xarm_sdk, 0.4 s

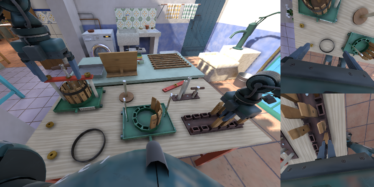R 408 -357 121, 0 -1 -100, -96 -26 0, 6. L 369 337 319, -2 1 -100, 26 -96 -2, 110. Base. Head 7 43. Camera 112 10 509, 73 9 -68, 12 -99 0
right.set_servo_cartesian([408.0, -356.9, 121.4, -180.0, -0.4, -74.7])
right.set_gripper_position(47)
left.set_servo_cartesian([369.0, 337.3, 319.2, -179.1, 0.9, 15.3])
left.set_gripper_position(850)
base.move(0.0, 0.0, 0.0)
head.move(7.1, 42.9)

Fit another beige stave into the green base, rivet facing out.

right.set_servo_cartesian([418.9, -329.6, 165.1, -180.4, -0.4, -75.4])
right.set_gripper_position(0)
left.set_servo_cartesian([368.5, 337.6, 319.4, -179.1, 0.8, 15.3])
base.move(-0.1, -0.1, 0.0)
